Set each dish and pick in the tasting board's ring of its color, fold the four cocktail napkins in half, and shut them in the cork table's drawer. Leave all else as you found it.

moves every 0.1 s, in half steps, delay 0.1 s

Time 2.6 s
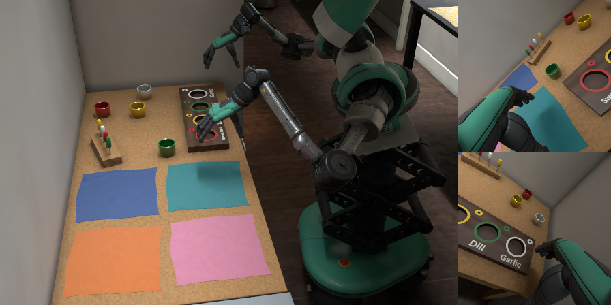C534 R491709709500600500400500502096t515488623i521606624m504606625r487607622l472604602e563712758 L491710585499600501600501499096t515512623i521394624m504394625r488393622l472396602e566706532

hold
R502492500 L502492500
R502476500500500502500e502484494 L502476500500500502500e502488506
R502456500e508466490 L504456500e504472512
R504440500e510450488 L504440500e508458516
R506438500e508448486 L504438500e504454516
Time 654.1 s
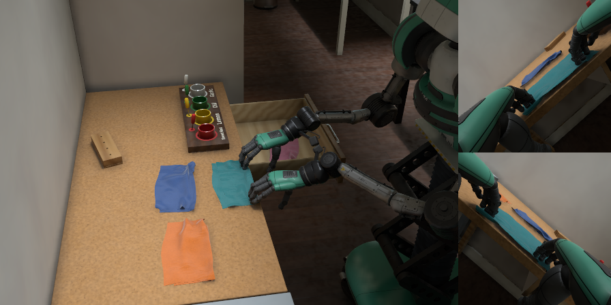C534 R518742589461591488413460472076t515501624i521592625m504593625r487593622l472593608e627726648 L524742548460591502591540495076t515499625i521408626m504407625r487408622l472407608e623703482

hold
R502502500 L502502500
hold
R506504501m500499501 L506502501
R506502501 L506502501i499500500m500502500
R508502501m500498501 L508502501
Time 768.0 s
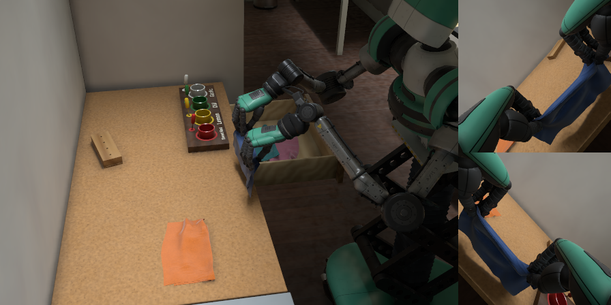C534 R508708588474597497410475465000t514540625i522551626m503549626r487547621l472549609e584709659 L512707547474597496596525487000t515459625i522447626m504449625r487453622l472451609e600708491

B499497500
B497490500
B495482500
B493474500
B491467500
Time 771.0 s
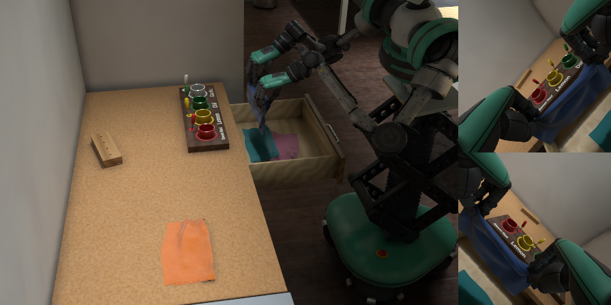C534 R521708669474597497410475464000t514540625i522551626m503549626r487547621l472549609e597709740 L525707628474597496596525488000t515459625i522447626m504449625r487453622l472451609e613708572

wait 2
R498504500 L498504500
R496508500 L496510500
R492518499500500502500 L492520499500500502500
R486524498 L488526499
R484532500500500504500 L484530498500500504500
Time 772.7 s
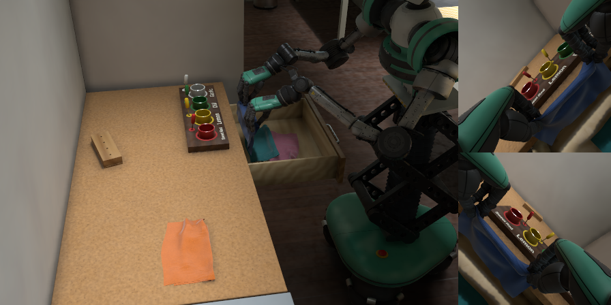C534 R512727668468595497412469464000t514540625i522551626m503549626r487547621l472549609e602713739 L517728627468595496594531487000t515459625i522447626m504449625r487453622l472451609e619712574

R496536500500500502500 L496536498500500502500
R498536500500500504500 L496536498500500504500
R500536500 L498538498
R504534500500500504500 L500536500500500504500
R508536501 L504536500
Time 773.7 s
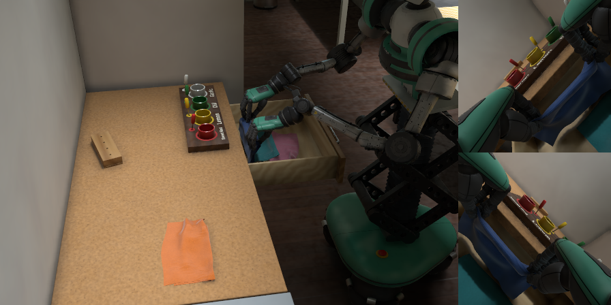C534 R515744668465593496413466465000t514540625i522550626m503549626r487547621l472549609e611718740 L519746628465594495593534487000t515460625i522447626m504449625r487453622l472451609e626717575

R526526505500500504500 L526528503
R526526505 L528526503500500504500
R528526503500500504500e527506511 L528526503
R528524503500500504500 L528526501500500504500
R528524503 L530524504500500504500
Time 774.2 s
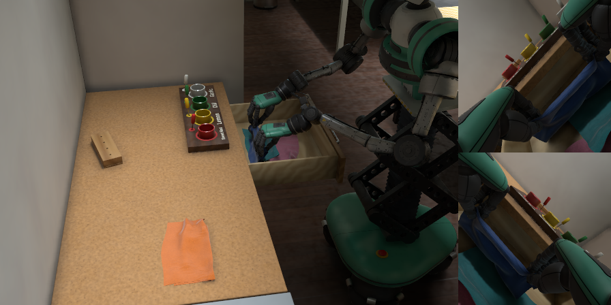C534 R521751669462592496414463465000t515540625i522551626m503549626r487547621l472549609e618720742 L525753628462593495592537487000t515460625i522447626m504449625r487453622l472451609e633720574

R530522504498500504500 L530524504500500504500
R532520504500500504500 L532522504500500504500
R532520504500500504500 L532520502500500504500
R530518504500500504500 L532518502500500504500
R526516503 L526516503500500504500
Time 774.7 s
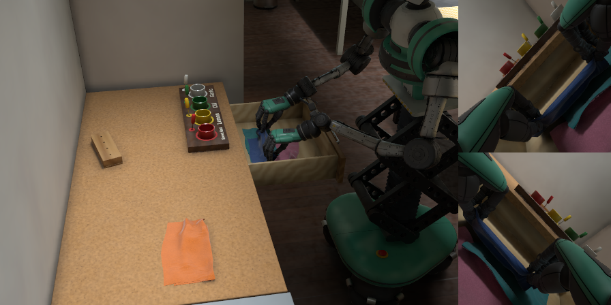C534 R529757670459591495415460465000t515540625i522550626m503549626r487547621l472549609e626722744 L533758629459591495591540486000t515460625i522447626m504449625r487453622l472451609e641722574

R522510503 L522512503
R514506502 L514508502
R510504501 L510504501
L504502500
hold
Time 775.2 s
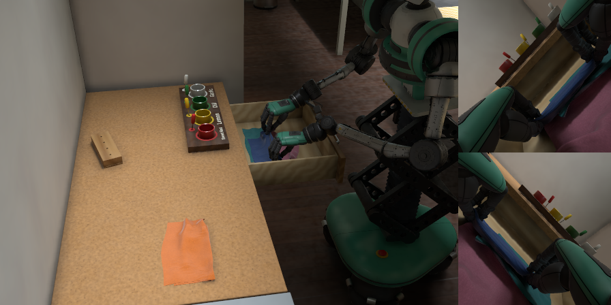C534 R533759671458591495416459465000t514540625i522550626m503549626r487547621l472549609e631722745 L537761630458590495590541486000t515460625i522447626m504449625r487453622l472451609e646723574

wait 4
R500500498 L500498498
hold
hold
L500500498
hold
hold
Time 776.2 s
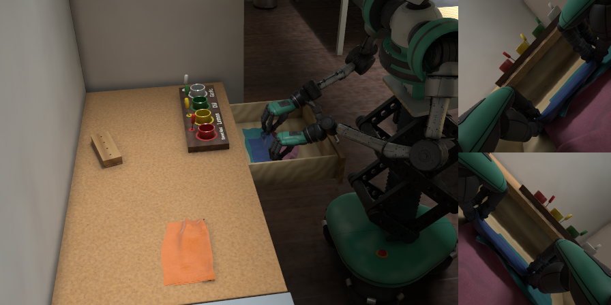C534 R533759670458591495416459465000t515540625i522550626m503549626r487547621l472549609e631723745 L537761629458590495590541486000t515460625i522447626m504449625r487453622l472451609e646723574

hold
Rt502520492i498489495m501495497r500502501l499502500 L502498500500500498500t502482493i498512495m500503498r500498500l500498500
R502498500500500498500t501506497i499503500m500505499r499511501l498509501 L504498500500500496500t501495497i499501499m500494500r500493500l499493501
R504496500500500496500t501489499i499514500m501514500r500516501l499519501 L504496500500500496500t500511499i499488500m500485500r499482501l499482501
R506496501500500496500t500483500i499514500m501516500r500517500l500521500 L504498500500500496500t500517500i499484500m501487500r500482500l500481500
R506496503500500496500t500480500i499517499m501513499r501510499 L504496500500500496500t500519501i499483499m500487500r501488500
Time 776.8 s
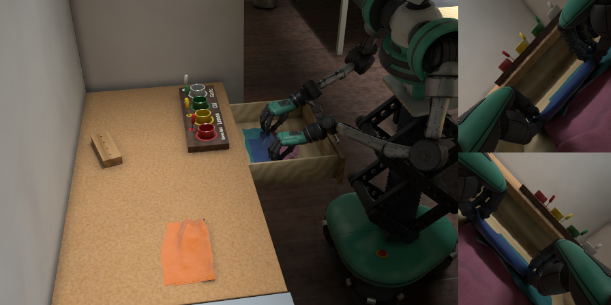C534 R533759670460591495415461465004t515538624i522558626m504557626r487559622l471561610e631722745 L538760629460591495591539486006t515462623i521443626m504440625r487442622l471440610e646723573

R506498501500500496500t500489500i499510499m500510499r501509499l501507499 L506496501500500496500t500511501i500491499m500492500r501491499l501493499
R504498500500500496500t500497500i499505500 L506496501500500496500t500503500m500495500l501496500
R504498500500500496500l501501500 L504498500500500496500
R504496500500500496500 L504498500500500496500
R504496500500500496500m500500501 L504498502500500496500
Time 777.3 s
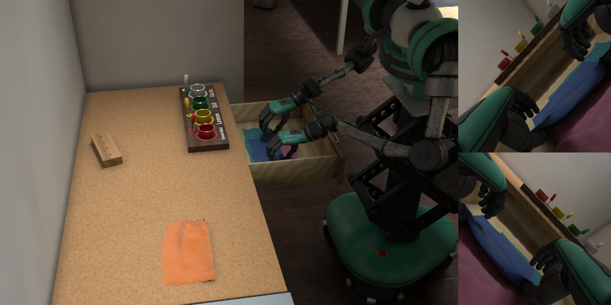C534 R535758671463593495414464465032t515524624i521570626m504570625r488570621l472572609e630722746 L539760629463593495592536487031t515476624i521430625m504430625r488430621l473428610e645722573

R506496501500500496500 L506498501500500496500
R508496501500500496500 L508496501500500496500
R514494502501500492500 L516494502501500492500e497494490
R520492502501500490500 L522490505501500490500
R520484502501500488500 L520484502501500488500
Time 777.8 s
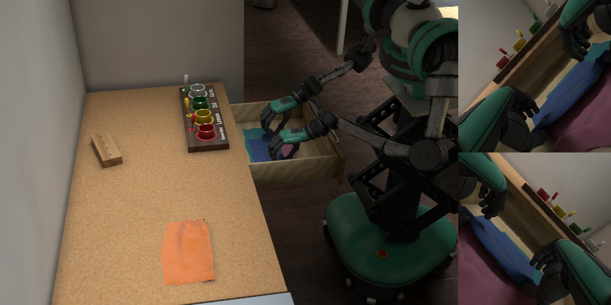C534 R537757671468595496412468465031t515524624i521570626m504570626r488570621l473572609e630721747 L542759630467594496594532487031t515476624i521430625m504430625r488430621l473428610e645722572

R516478502502500486500 L516478502502500486500
R508468501501500488500 L508468501501500488500
R502462500501500490500 L504462502501500490500
R500458500501500490500 L500458500501500490500
R500458500503500490500 L500458500501500490500
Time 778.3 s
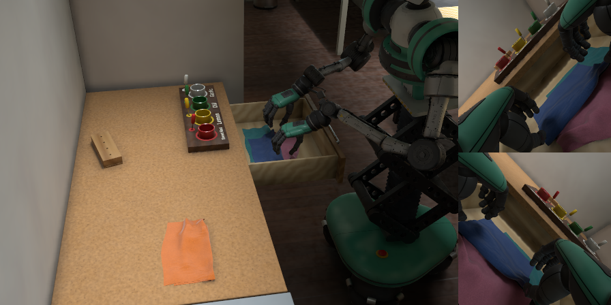C534 R540750671477597497409477465031t515524624i521570626m504570626r488570621l473572609e627720748 L545752630477597497597523487031t515476624i521430625m504430625r488430621l473428610e642720570

R500458500501500490500e470492498 L498458500501500490500
R500460500501500490500e470492498 L500460502501500490500
R498464500501500492500 L500464500501500492500
R500472500501500494500 L500472500501500494500
R500480500500500496500 L500480500500500496500
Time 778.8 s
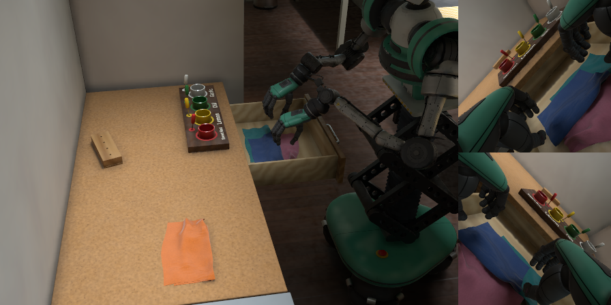C534 R541741671484599498408485464031t515524624i521570626m504570626r488570621l473572609e620718748 L545743630484599498598515488031t515476624i521430625m504430625r488430621l473428610e637719570

R500488500 L500488500
R500494500 L500494500500500498500
hold
hold
hold
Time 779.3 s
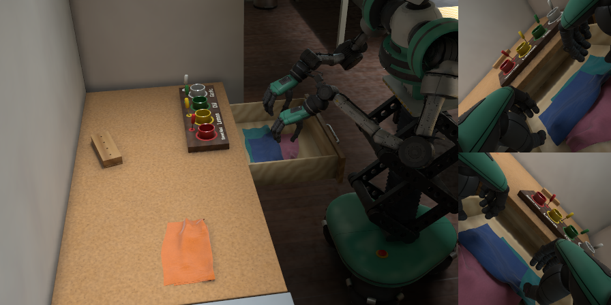C534 R541739671486599498408486464031t515524624i521570626m504570626r488570621l473572609e618718747 L545741630486599498598513488031t515476624i521430625m504430625r488430621l473428610e635719570

R494488499500500498500t500496500i500504500m500504500r500504500l500504500 L496486500t500504500i500496500m500496500r500496500l500496500
R486472498 L490470499500500498500
R472448497498500496500 L476444495502500496500r500496500
R460432495497500494500 L465426494505500495500e445480505
R442428493497500494500 L445422491505500495500
R431440492499500494500 L431434490503500494500
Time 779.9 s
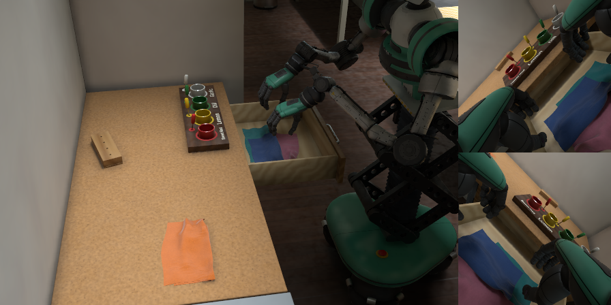C534 R536730671489599497407488464039t515520624i521574626m504574626r488574621l473576609e611717744 L541731630488599500599512488039t515480624i521426625m504426625r487425621l473424610e629717571

R429458491501500494500 L431452492501502494500
R438472493 L438466493500500496500
R458484495502500498500 L456478495500500498500
R474488497 L474488497
R488494499500500500500 L488494499500500500500
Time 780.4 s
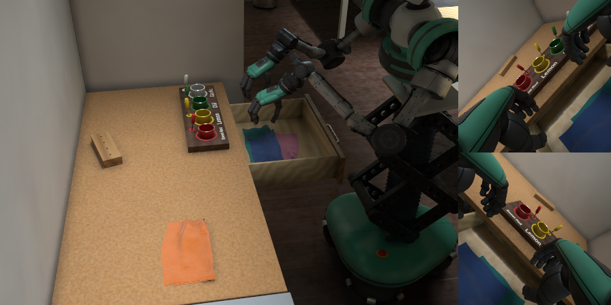C534 R520720669493600498407493464039t515520624i521574626m504574626r488574621l473576609e597711735 L525720627493600501599507488039t515480624i521426625m504426625r487425621l473424610e613710576

hold
hold
hold
B501502500
B501507500
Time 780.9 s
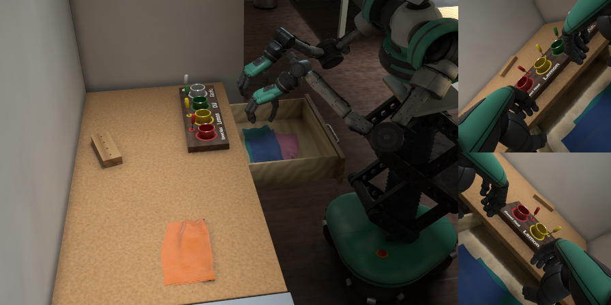C534 R519719669493600497407493464039t515520624i521574626m504574626r488574621l473576609e596711734 L524719627493600501599507488039t515480624i521426625m504426625r487425621l473424610e612710576

B503515500
B504524500
B506532500
B507540500
B509547500
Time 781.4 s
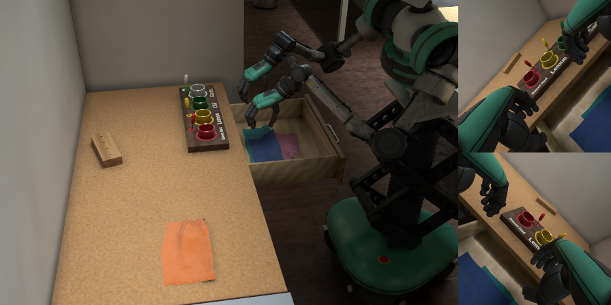C534 R519719658493600497407493464039t515520624i521574626m504574626r488574621l473576609e596711726 L524719617493600501599507488039t515480624i521426625m504426625r487425621l473424610e612710568

B510553500
B511558499
B511563499
B512568499
B513572500
